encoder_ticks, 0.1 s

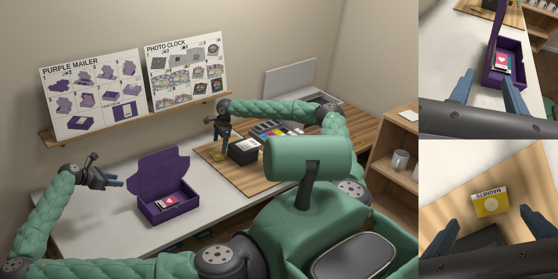R joints 93 48 -105 77 99 -74 -48, 924 -403 94, 1 9 -100, 96 -26 -1, 99. L joints 76 53 -82 92 137 -56 -70, 833 188 183, -2 -87 -50, -100 0 4, 45. Torso joints 710. Base. Camera -456 706 1285, 67 -50 -55, -58 -81 4
3102,2591,848,2919,3172,1210,1506,99,2907,2652,1118,3100,3605,1411,1253,45,710,0,0,2048

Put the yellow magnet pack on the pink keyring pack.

3068,2583,853,2897,3158,1236,1475,99,2906,2652,1118,3100,3605,1412,1253,45,710,0,0,2048
